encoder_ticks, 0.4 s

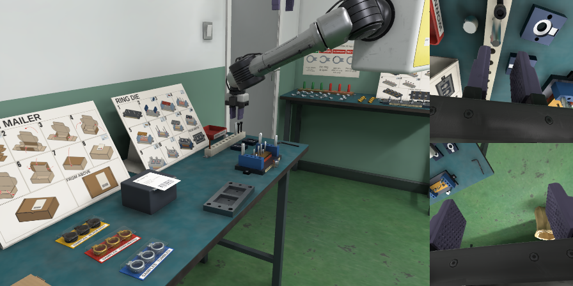R joints 123 24 -108 69 119 -98 42, 598 -170 1394, 0 0 -100, 0 -100 0, 94. L joints 61 21 -76 69 64 -83 -28, 601 127 921, 0 0 -100, -96 -28 0, 26. Torso joints 462. Base. Camera -418 1217 1271, 69 -65 -31, -68 -73 0
3451,2326,820,2832,3402,932,2523,94,2736,2284,1186,2828,2771,1104,1735,26,462,0,0,2048

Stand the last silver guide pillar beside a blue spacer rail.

3451,2326,820,2832,3402,932,2523,94,2738,2256,1185,2777,2765,1120,1717,26,462,0,0,2048
